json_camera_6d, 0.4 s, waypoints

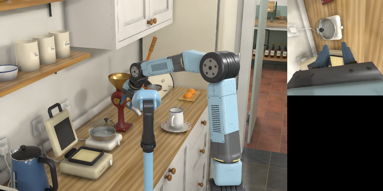R -84 41 1881, -33 71 62, 86 50 -12, 37. Camera 1855, -1 -94 -33
{"arm": {"position": [-0.084, 0.041, 1.881], "rotation": [0.398, -0.493, 0.774, 0.856, 0.504, -0.119], "gripper": 0.037}}

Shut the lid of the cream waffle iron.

{"arm": {"position": [-0.194, 0.035, 1.782], "rotation": [0.395, -0.406, 0.824, 0.749, 0.662, -0.033], "gripper": 0.037}}
